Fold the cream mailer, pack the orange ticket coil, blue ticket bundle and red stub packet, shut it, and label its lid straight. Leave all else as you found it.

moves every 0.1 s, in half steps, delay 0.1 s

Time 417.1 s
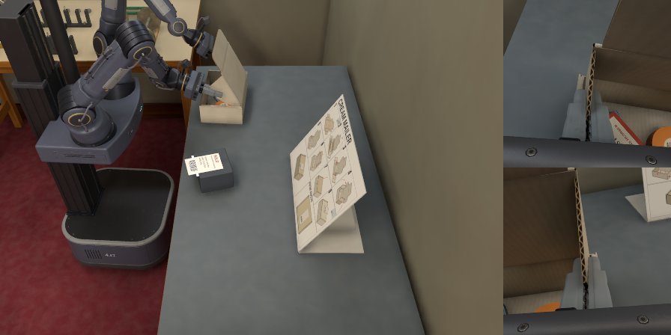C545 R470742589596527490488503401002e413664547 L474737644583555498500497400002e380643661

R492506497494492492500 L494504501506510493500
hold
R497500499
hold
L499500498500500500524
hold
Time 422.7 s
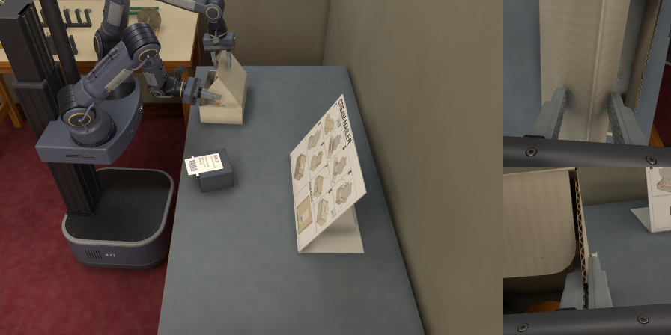C545 R469743588598519494493500400002e415666550 L470730618509600500401509507041e390649624

R496498502502498499524 L501500502499498498496
L501500502499498498509
hold
L498500501
hold
hold
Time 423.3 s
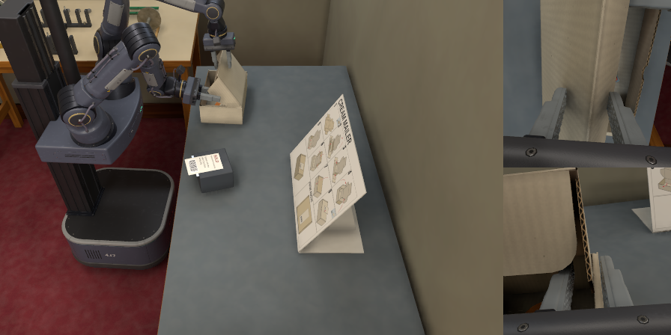C545 R469743589598519495494501400026e415666549 L470730618509600500401509506041e390649624

R497500499
R487504501501502506500
R471510504502504514500
R451516509506506524500
R441522509508506533500
R452518491505498535500e472472451
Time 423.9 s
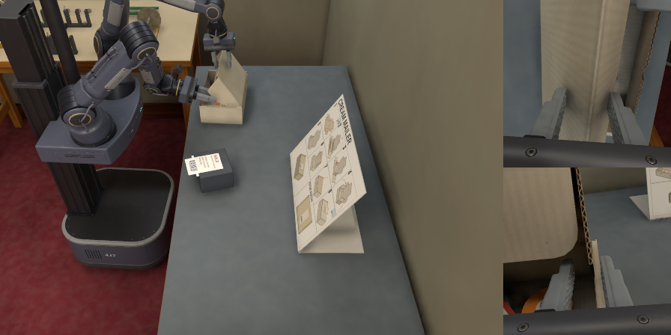C545 R464745590596528493492502400026e413665549 L470730618509600500401509506041e390649624

R473508468500486535500
R490500452497478532500
R495496450496474530500
R494496448494474531500 L496506502501500493500
R494496448493474529497 L490512502500500485500
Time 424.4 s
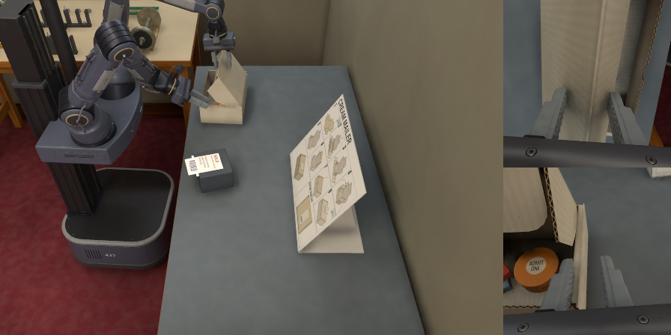C545 R457747582583555503503501400026e400655531 L470730618509600499401509506041e390649624

R496498458487478510500 L482522504499500474500
R499502468479482492500 L479528503498500466500
R503514481474484481500 L477532504498500461500
R509520485472486477500 L477534502498500461500
R511526486471486478500 L479534503497500464500
